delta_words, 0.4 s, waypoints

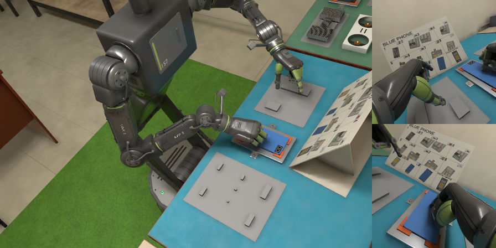R 92 974 695, 48 87 12, 80 -38 -46, 0, tips 21 44 80, 17 47 124, 6 44 74, -10 40 66, -22 39 60. L 212 908 844, -1 87 -49, -64 37 68, 61, tips 15 5 124, 15 -99 125, 6 -44 74, -10 -40 66, -21 -39 60. Base. Camera 1010, -14 77 62, 98 18 0

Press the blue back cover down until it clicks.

R left 3 down 19 away 2t500500501i499501501m500500501r500500500l500501500 L left 1 up 1 open 1t500500500i500500500m500500500r500500500l500500500 B500500500
